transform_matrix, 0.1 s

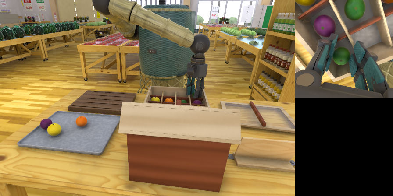R 478 356 68, 0 0 -100, -47 -88 0, 36. Base. Camera 1325 508 423, -82 -39 -42, -44 90 0
matrix: 0.884 -0.467 -0.001 0.478 -0.467 -0.884 0.000 0.356 -0.001 0.001 -1.000 0.068; gripper: 0.036
base: 0.000 0.000 0.000

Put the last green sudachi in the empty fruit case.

matrix: 0.884 -0.468 -0.002 0.479 -0.468 -0.884 0.001 0.356 -0.002 0.000 -1.000 0.068; gripper: 0.034
